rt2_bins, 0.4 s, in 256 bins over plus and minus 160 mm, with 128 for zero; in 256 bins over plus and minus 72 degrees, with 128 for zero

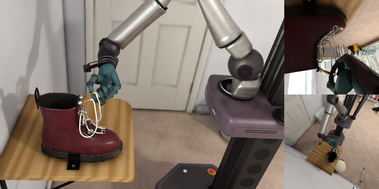R 570 138 242, 42 87 24, -51 45 -73, 0, tips 18 37 106, 19 52 108, 7 44 67, -10 41 60, -21 41 54. Base. Camera 507 815 748, -10 -80 -59, -99 5 11

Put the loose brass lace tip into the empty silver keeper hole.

0 131 128 126 128 128 128 254 128 128 128 128 128 128 128 128 128 128 128 128 128 128 128 128 128 128
